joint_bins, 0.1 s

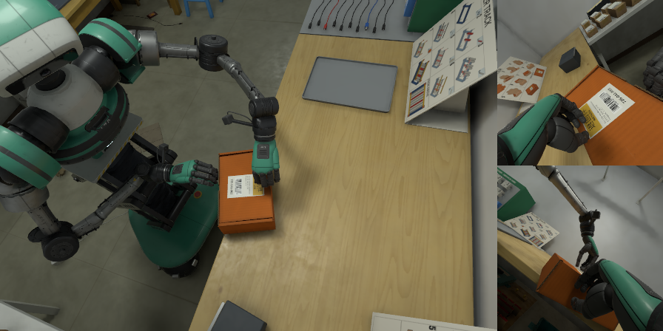R joints 12 29 -65 122 -65 -50 79, 406 54 47, 72 26 -64, 60 22 77, 16, tips 15 31 125, 21 62 125, 4 62 125, -12 63 122, -27 65 110. L joints 74 37 -64 82 90 -66 -34, 575 91 96, -1 0 -100, -34 94 0, 13, tips 15 -33 125, 21 -61 125, 4 -60 125, -13 -61 122, -28 -63 109. Torso joints 233. Base. Camera 836 -261 889, -34 40 -85, 89 44 -15

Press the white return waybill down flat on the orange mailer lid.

129 127 128 127 129 128 128 42 128 128 128 128 128 128 128 128 128 128 128 128 128 128 128 128 128 128 128 128 128 128 36 128 128 128 128 128 128 128 128 128 128 128 128 128 128 128 128 128 128 128
